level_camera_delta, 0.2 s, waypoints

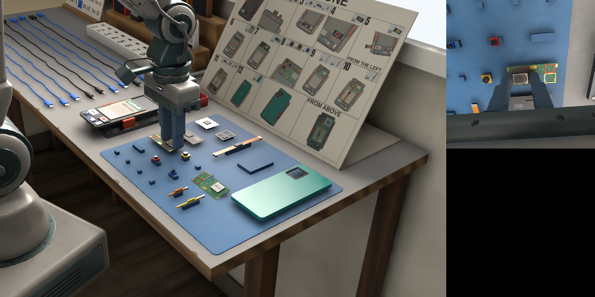R -79 485 864, 0 100 0, -63 0 78, 27. Camera 509, 2 50 86, 100 -3 0

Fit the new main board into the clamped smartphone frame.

R502487495501500499500
